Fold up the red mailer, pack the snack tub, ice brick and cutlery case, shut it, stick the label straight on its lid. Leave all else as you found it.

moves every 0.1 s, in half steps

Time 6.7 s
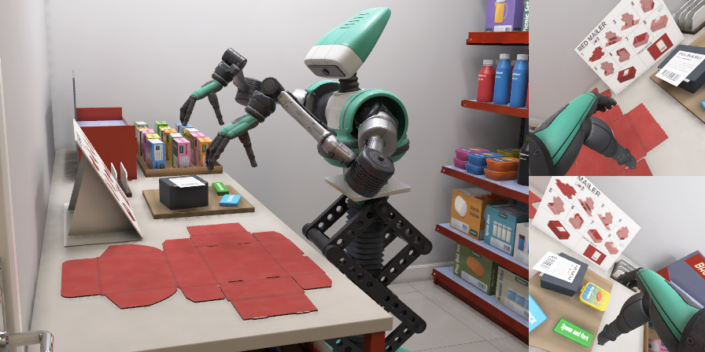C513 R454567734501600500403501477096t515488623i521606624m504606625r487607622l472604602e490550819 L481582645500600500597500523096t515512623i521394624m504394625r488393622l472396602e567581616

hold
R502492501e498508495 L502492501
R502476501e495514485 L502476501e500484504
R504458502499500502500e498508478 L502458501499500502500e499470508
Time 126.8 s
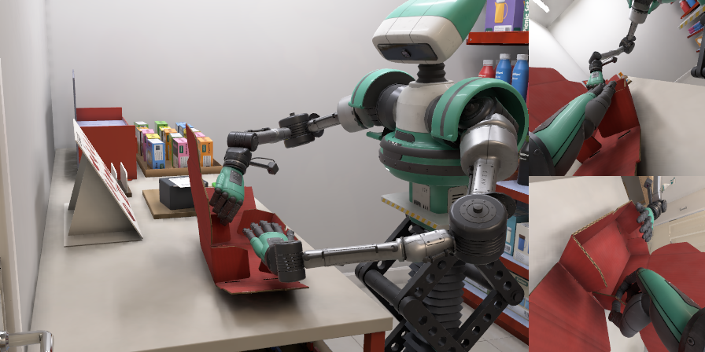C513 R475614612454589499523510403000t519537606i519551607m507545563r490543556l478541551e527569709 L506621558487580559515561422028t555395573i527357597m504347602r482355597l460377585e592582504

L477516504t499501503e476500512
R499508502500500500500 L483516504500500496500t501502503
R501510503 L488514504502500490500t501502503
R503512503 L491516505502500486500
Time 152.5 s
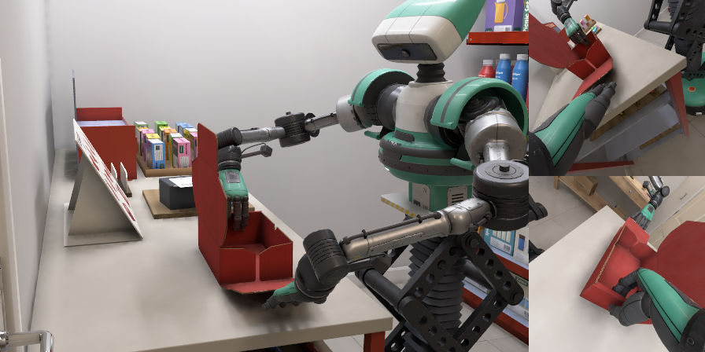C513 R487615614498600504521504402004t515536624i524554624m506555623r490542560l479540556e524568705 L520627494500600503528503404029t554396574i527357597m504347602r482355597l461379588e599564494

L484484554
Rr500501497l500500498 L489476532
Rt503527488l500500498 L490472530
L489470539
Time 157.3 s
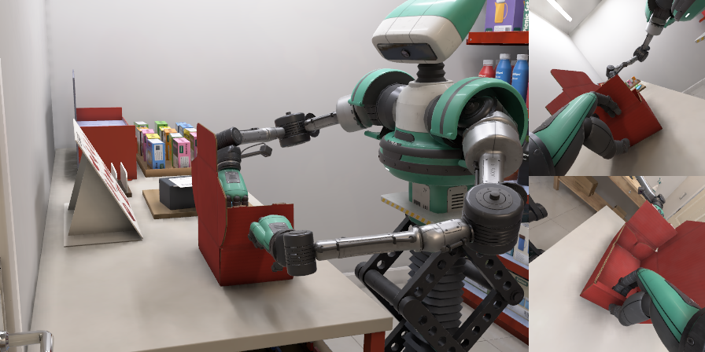C513 R487616614499600504521504402004t515536623i524554624m506556623r489543556l478542551e524568705 L506606543481573565520568430050t515485624i523422625m507419626r490460566l479461560e597575499

L493498523506500500500m500501500e495520511
L489500532508500501500m500501500e493528517
L489504532510500502500e493528517
L491506527507500503500e494522515
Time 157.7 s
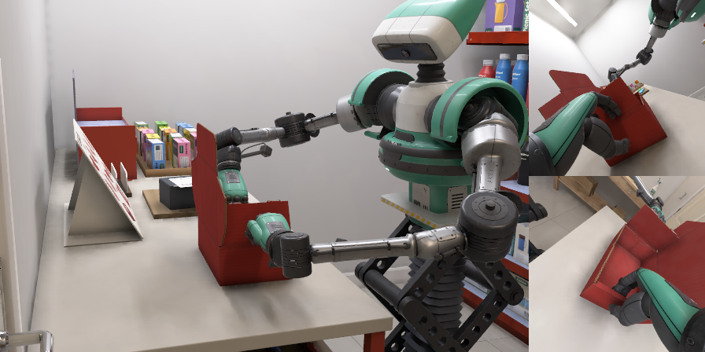C513 R487616614499600504521504402004t515536623i524554624m506556623r489543556l478542551e524568705 L504606548480570569520572433047t515485624i523423625m506422625r490460566l479461560e596580502

L492508525506500502500m500499501
L494510526504500502500i501497501
L493512523i501495501m500496501
L494512519i501494501
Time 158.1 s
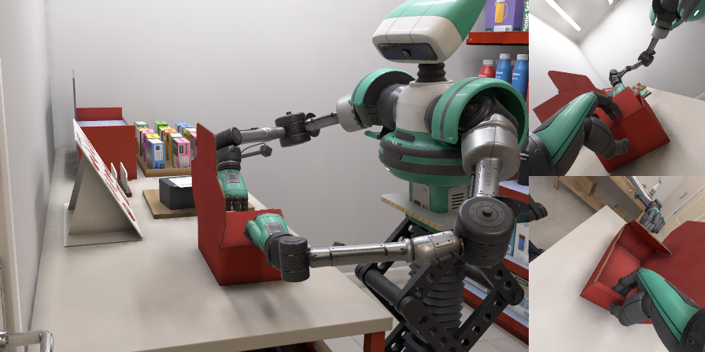C513 R486616614499600504521504402004t515536623i524554624m506555623r489543556l478542551e524568705 L503607551479566572518575436046t515485624i524422625m506426624r490460566l479461560e595582504

L497510514i501495501m500493502
Li500499500m500492503
Li500502500m500493503
hold
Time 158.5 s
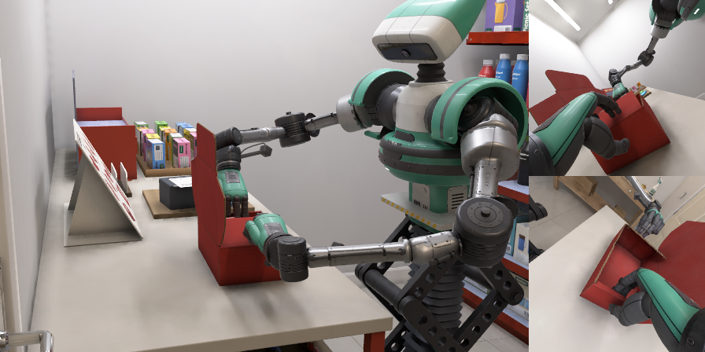C513 R486616614499600504521504402004t515536623i524554624m506556623r489543556l478542551e524568705 L503607552479566572518575436050t515485624i524420626m506420626r490460566l479461560e595583504

hold
Lm500499501
Lm500500501
L498510506m500501500
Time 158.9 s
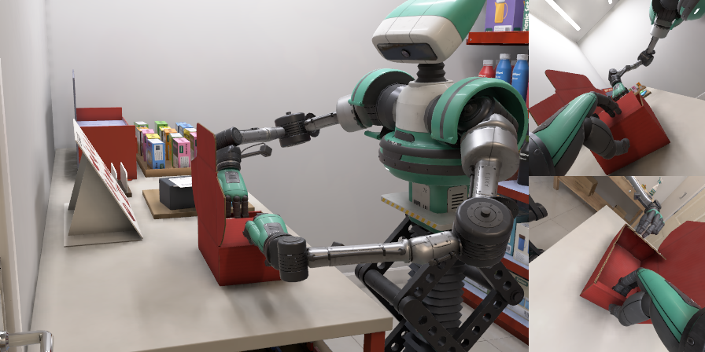C513 R486616614499600504521504402004t515536623i524554624m506555623r489543556l478542551e524568705 L503607552479566572518575436050t515485624i524422626m506418626r490460566l479461560e595583504

L494516508498502499500
L494520508m501502500
L495520507i499500500
L498520504496500498500m500502500
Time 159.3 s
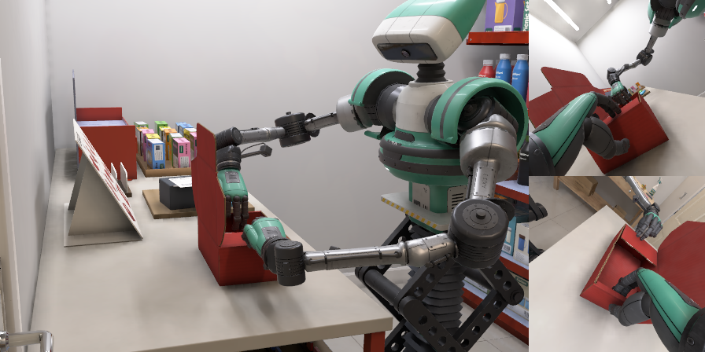C513 R486616614499600504521504402004t515536623i524554624m506556623r489543556l478542551e524568705 L502610554480566572518575436050t515485624i524421626m507420626r490460566l479461560e594584506

L500520500494500498500m500502500
L501518498493500497500m500503500
L499514502487500495500i500502499m500503499
L494500519464500487500i500503499
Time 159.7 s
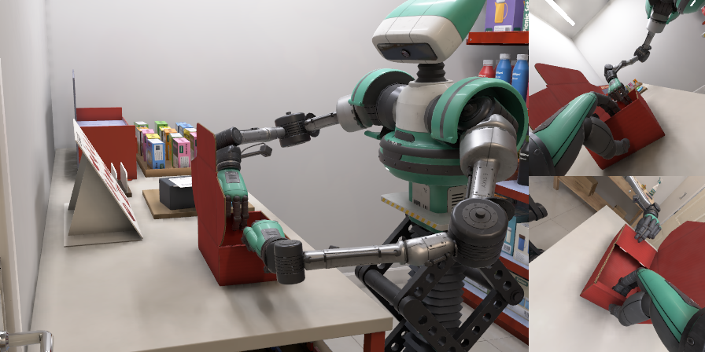C513 R486616614499600504521504402004t515536623i524554624m506556623r489543556l478542551e524568705 L502612554481572567520570431051t515485624i524420625m507420625r490460566l479461560e594584505

Rt503528487i497490496m500488494 L490490535442500483500m499504499
L490490529453500487500i500504501
L494496510e491474490
R503508499 L498500499496500498500e498490495
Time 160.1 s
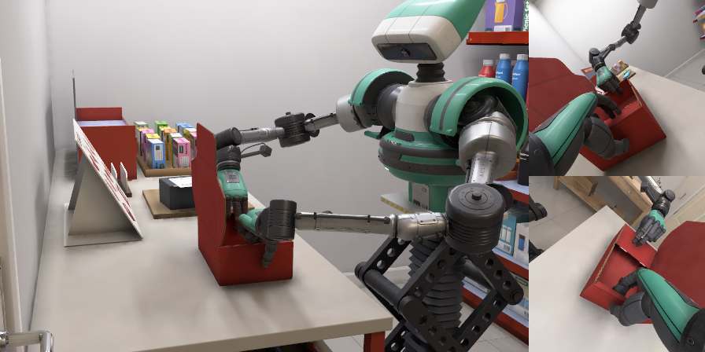C513 R486616614499600503521504402004t515536623i524555624m508556623r489543556l478542551e524568705 L501610558487587547524549416047t515485624i524423626m506423625r490460566l479461560e591576502

hold
Li500501500m500501501
L500502500496500498500t500498500i500502499m500500501
L498506504479500493500t500495500
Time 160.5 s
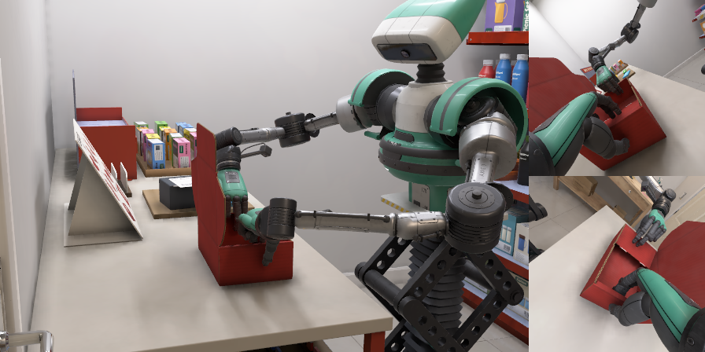C513 R486616614499600504521504402004t515536623i524555624m508555623r489543556l478542551e524568705 L501610558488589545524546415047t515484624i524423625m506422626r490460566l479461560e591576502

L496512509458498491500i500501500m500499500
L499516508448494505500t500496500i500500501
L505520504447490524500t500496500
L510520502453490535500t500495499i500504499m500504499l500500499
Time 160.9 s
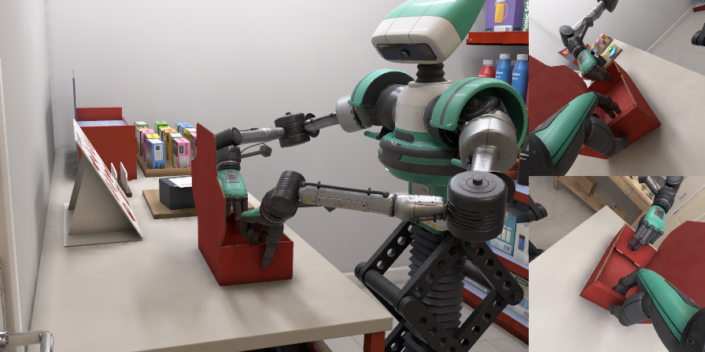C513 R486616614499600503521504402004t515536623i524555624m508556623r489543556l478542551e524568705 L501614559479597510527516405042t516479624i524422626m506421625r490460566l479461560e590570499

L508516501460494535500t500495499r500500498
L504512500471498523500i500505499m500505499l500500498
Lt500497500r500500498
L500506494499500502500i500503500
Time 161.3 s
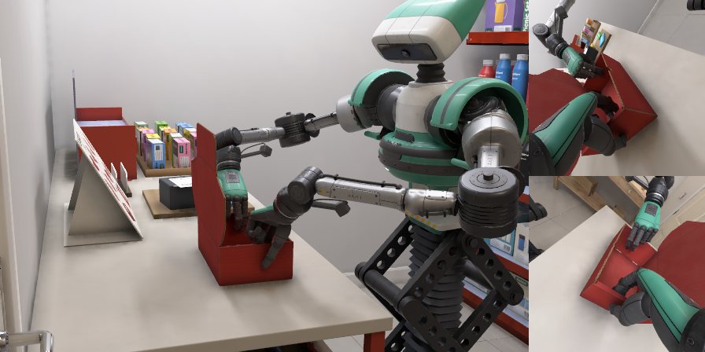C513 R486616614499600503521504402004t515536623i524555624m508556623r489543556l478542551e524568705 L501616558466594494528504404033t516475623i524426625m506427624r490460564l478461558e594568497

L500506489506500500500t500497500i500503500m500502500
L502506490512500503500i500504500r500500499l501500499
L502506490516500504500t500498500m500502500
L502506490518500503500t500498500i499505500m500502500
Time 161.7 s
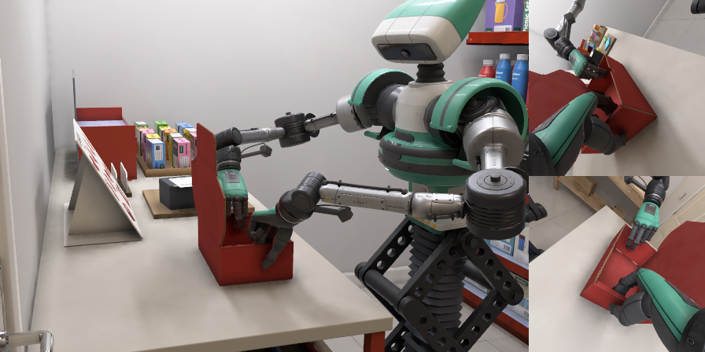C513 R486616614499600503521504402004t515537623i524555624m508556623r489543556l478542551e524568705 L502616558464593502527513405031t515473623i524426625m506428625r490459563l479461557e597568496

L500506489518500503500t500497500m500502500
L499508491514500503500
Lt501496499i500506499m500504499
Lt501495499i500507499m500505499
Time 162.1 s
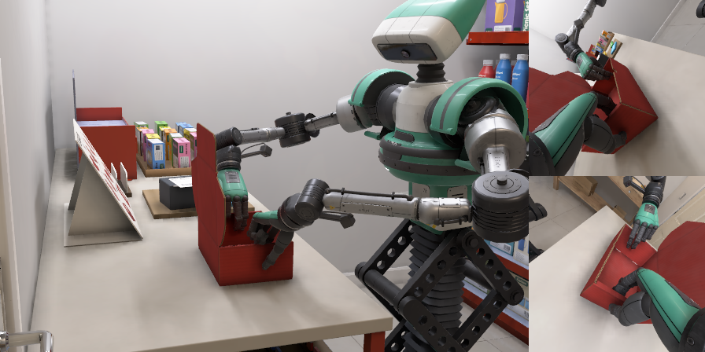C513 R486616614499600503521504402004t515537623i524555624m508556623r489543556l478542551e524568705 L502616557461592509527520406029t515472624i524427626m506429625r490459562l479461557e600569496

Rt504528487 Lt501493499i499508499
Lt501492498m500504499l500500499
Lt501490498i499507499m500505499r500500499
Lt501489497i500507499m500505499
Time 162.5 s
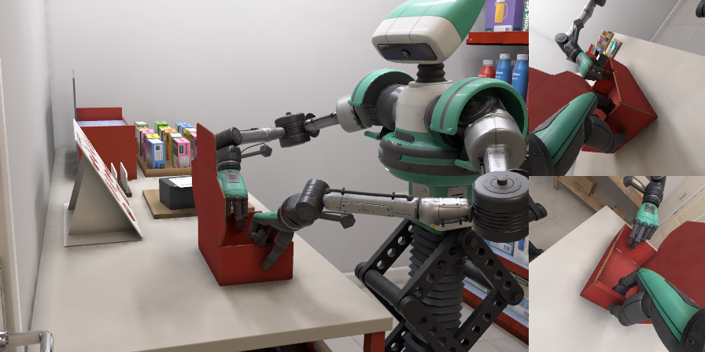C513 R486616614499600503521504402004t516536623i524555624m508556623r489543556l478542551e524568705 L502616557461592509527520406022t516470623i523432625m506433624r490458562l479461556e600569496

Ri498491497 Lt501488497m500505499
L499506497t501487496i499507498m500505498
Lt501485496i499507498m500505498e498496499
Lt501484495i499507498m500506498l500499499
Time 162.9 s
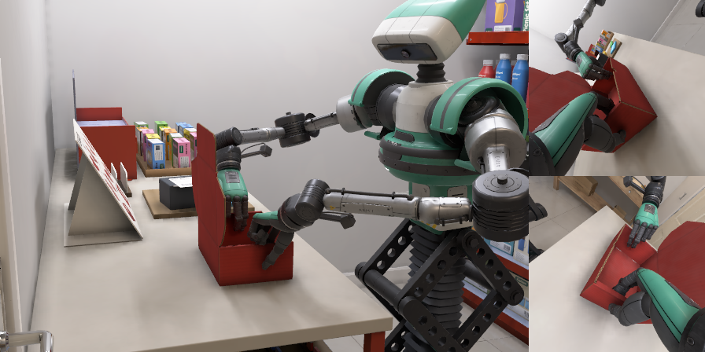C513 R486616614499600503521504402004t516536623i524555625m508556623r489543556l478542551e524568705 L502616557461592508527520406018t515468623i523435625m506435624r490458561l479461556e600569496

Lt502483495
L499504497511500500500t502482494i499508498m500506498r500501499
L500504496521500502500t502481494m499507498
L500502496528500505500t502480493i499509498r500500499
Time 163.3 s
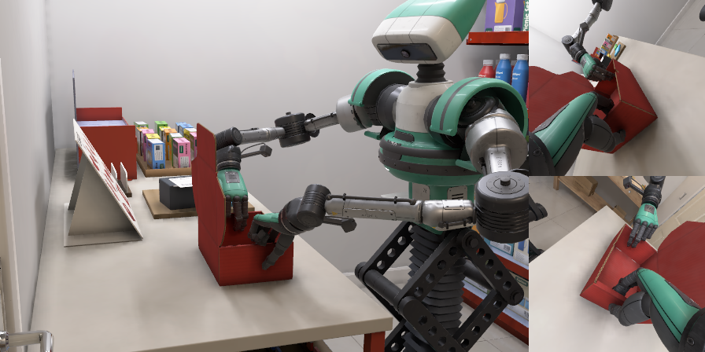C513 R486616614499600503521504402004t516536623i524555625m508556623r489543556l478542551e524568705 L502616556460590516526528408017t515467623i523435625m506435624r490458561l478460555e601569496

L500502496531500508500t503479492i499509497m499508497
L499502497523500507500t503479492i499510497m500509496l500500499
L497500501512500503500t504478492m500510496
hold
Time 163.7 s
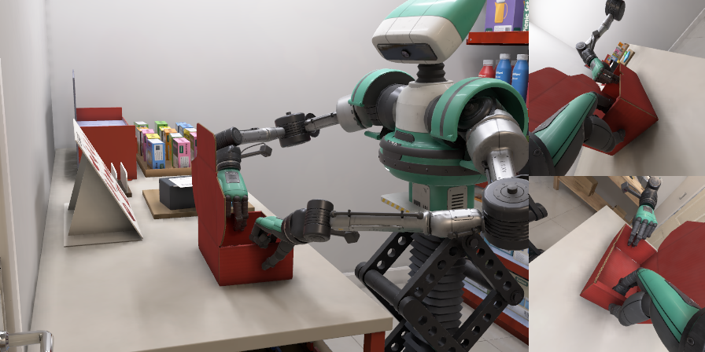C513 R486616614499600504521504402004t516536623i524555625m508556623r489543556l478542551e524568705 L502616556457586526525539412016t515466623i524436625m506435625r490458560l478460554e604572496

Lt504477491i498511497m499512495
Rm497487493 Lt504475490i498512496r500500499
hold
Lt505474489i498513496m500513494
Lt505473488i498513495m500514493
Lt505474489m500513494l500500499
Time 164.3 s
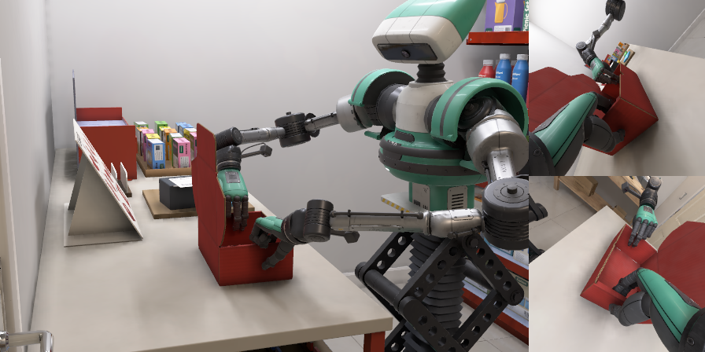C513 R487616614499600504521504402004t515536623i524555625m506556623r489543556l478542551e524568705 L502616556457587526525539412016t515466623i524436625m506435625r490458560l478460554e604572496

L496500505491500496500t502488496i499506498m499506497
L496498509471500490500t500501500i500499500m499500500l500500501
L495498513458502487500i500499500m499499500l500500501
L495500513455500488500t500501500i500498500m500498500
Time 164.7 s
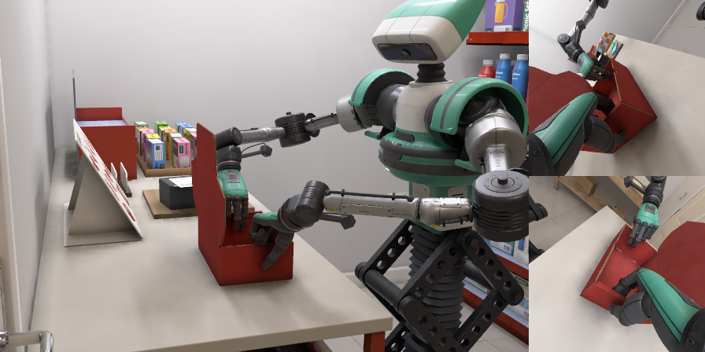C513 R487616614499600504521504402004t515537623i524555625m506556623r489543556l478542551e524568705 L502616557462592511526522406020t514470623i524434625m505435625r490458559l478460554e600569496

L494504508461500489500m500498500
L496506505473500493500
L496506500484500496500m500499500
hold
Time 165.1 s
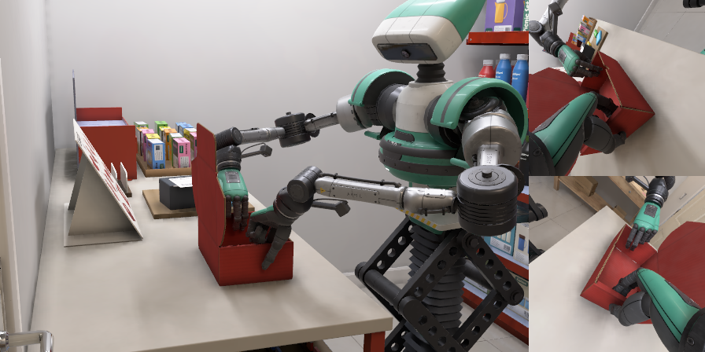C513 R487616614499600503521504402004t515537623i524555625m506556623r489543556l478542551e524568705 L502616557467594491527500404024t515471624i524432625m505432625r490458559l478460554e594567497

Lt500497499m500501500
L498502499
Lt500502500i501500500m501500500r500502506l501501504
Lt500503501m501504500r500502507l501501505
L500502496504500502500
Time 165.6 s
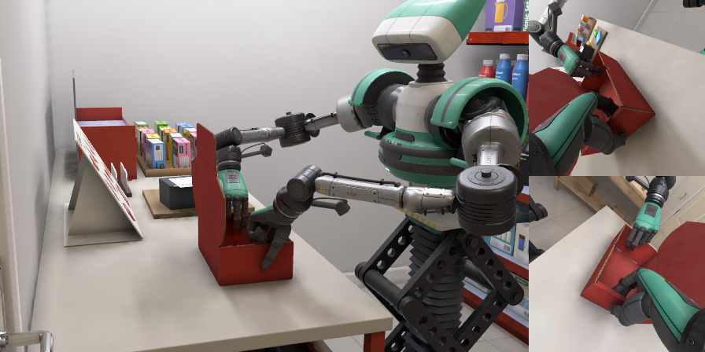C513 R487616614499600503521504402004t515537623i524555625m506556623r489543556l478542551e524568705 L502616557467594491527500404026t515473624i524431625m506434625r490460563l479461558e593567497

L500504494506500500500t501500500i499501500m500501500
L500506494508500501500t502479494i498511497m499509496r500499501l500500499
L499508493514500502500t505462483i497520493m499518491r500499498l500500497
L499506493520500504500t506456476i497524491m499522489r500500497l501500497e519500495
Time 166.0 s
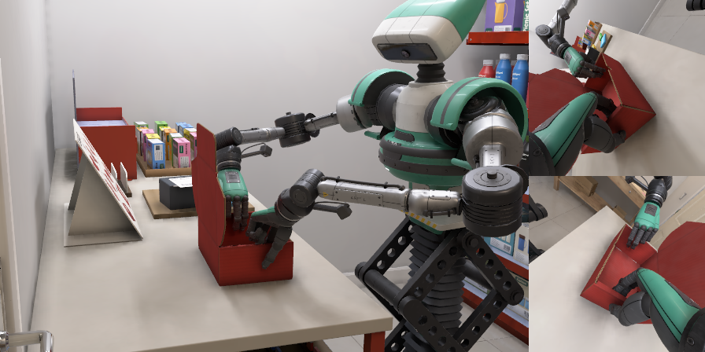C513 R487616614499600503521504402004t515537623i524555625m506556623r489543556l478542551e524568705 L502616557465594498527508404016t515468623i523437624m506438624r490458562l478461557e596567496

L500506494526500506500i497519492m499518490r500500498
L500506494527500507500t506458476i497521492m498520490r500499497l501499498
L500506496522500505500l500499498
Lr499499498l500500498
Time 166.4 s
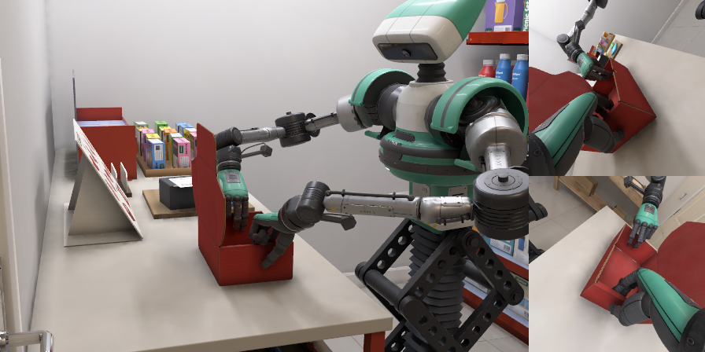C513 R487616614499600503521504402004t515537623i524555625m506556623r489543556l478542551e524568705 L502616556461592511526522406014t513467622i523438624m499438624r490457559l479460554e600568496

Lm505521489r499499498l500500498
hold
hold
Li497521491r500501498l500499498
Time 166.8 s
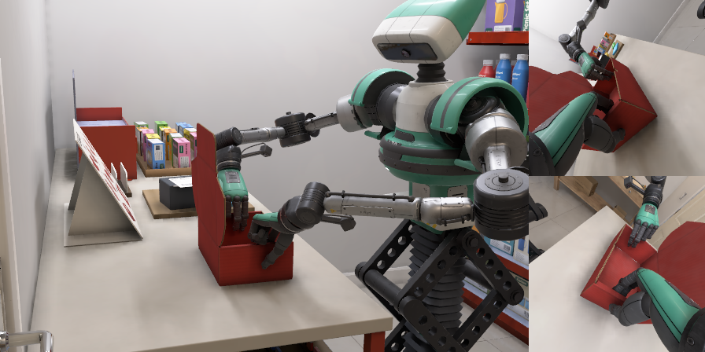C513 R487616614499600504521504402004t515536623i524555625m506556623r489543556l478542551e524568705 L502616556461591511526523406013t516466622i524438625m507438624r489456558l479460553e600568496

hold
hold
L499502508483500493500t503472488i498514495m498514494
L497500512468500489500t500493498i500503499m499503499r500500501l500500501
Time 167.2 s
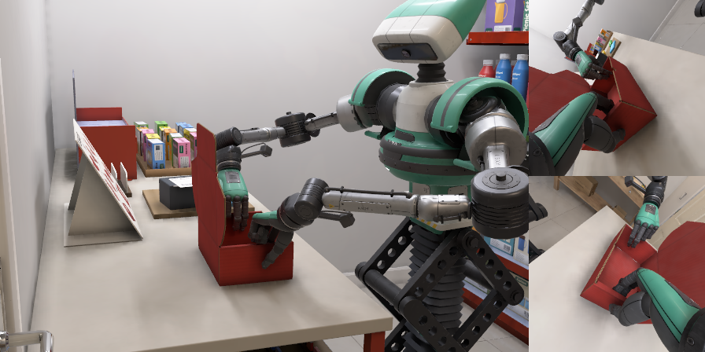C513 R487616614499600504521504402004t515536623i524555625m506556623r489543556l478542551e524568705 L502616556463593504527515405013t516467623i524438625m507439624r490457556l478459551e599567496

L497504512468500489500t500501500i500499500m500499500
L497508507477500493500t500500499i500498500m501498500
L497506503486500497500t500499499i500497500m501497500
L497504501
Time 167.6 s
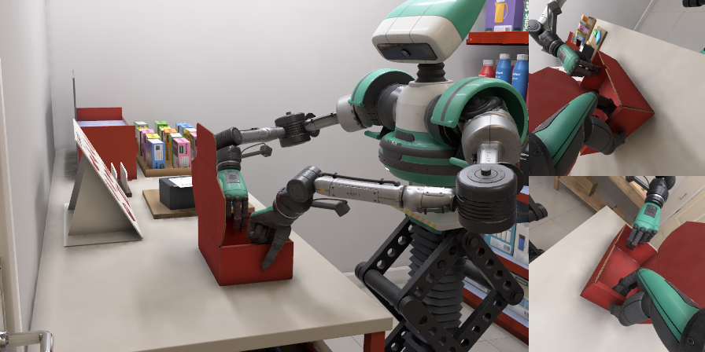C513 R487616614499600503521504402004t515537623i524555625m506556623r489543556l478542551e524568705 L502616557467594491528500404019t515470623i524435625m507437624r490456557l478459552e593566497

Lt500502502i500498501m499498502r500503509l501502508
Lt500496500i499503500m499502500r500503508l501502507
Lt501486497i499508498m499507498r500502503l501500503
Lt502480494i499511497m499509497r500499498l501499497
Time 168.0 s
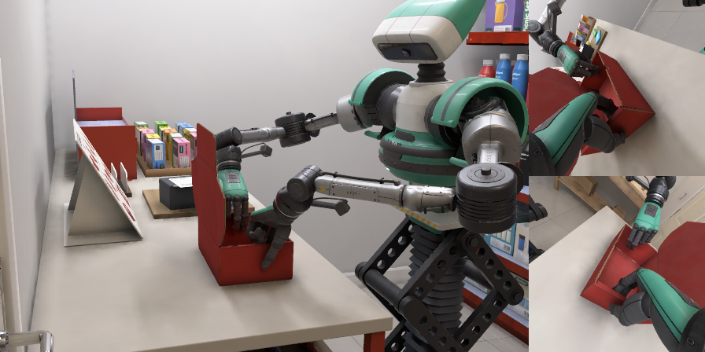C513 R487616614499600503521504402004t515537623i524555625m506556623r489543556l478542551e524568705 L502616557467594490527499404019t515470624i523435625m507437624r490459562l478461558e593566497

Lt501486496i499506498m499505498l501499497
Lt501486496i499507499m499505499r500499497l501499498
L499504497503500499500t503472489i498514496m499512496l500500498
L500504496504500500500t506457477i497522491m499519491r500499498l500500498
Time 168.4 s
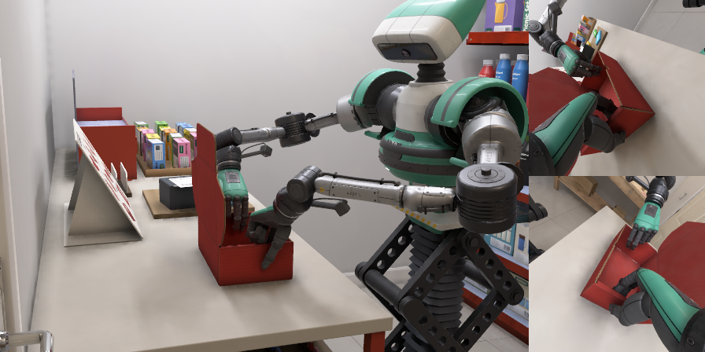C513 R487616614499600503521504402004t515537623i524555625m506556623r489543556l478542551e524568705 L502616557467594491527500404017t515469624i523437625m506438624r490458559l479460554e593566497

L500504496506500500500t507455474i497523490m499520489r500499498l500500498
L500502496509500504500t507455474i497524490m500521489r500499498l500499498
L499502497516500504500i498522491m502519491l500499498
L497502497521498507500i501519492r500501499
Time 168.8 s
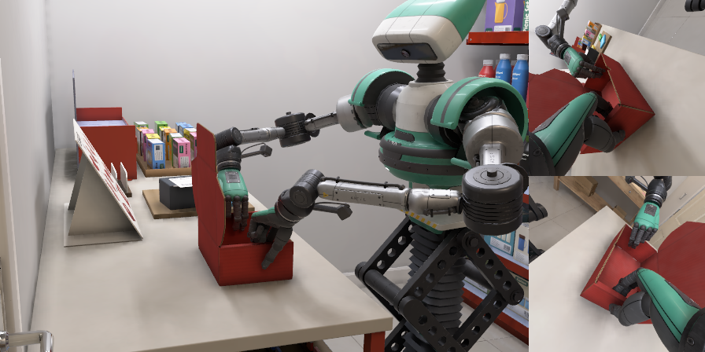C513 R487616614499600503521504402004t515537623i524555625m506556623r489543556l478542551e524568705 L502616557465594498527508404009t515467623i520443623m506444623r490456557l478459552e596566496

L498504495527498507500t507455473i502516493m501515492l500499499
L502506496530500506500
L502506496522500505500
hold
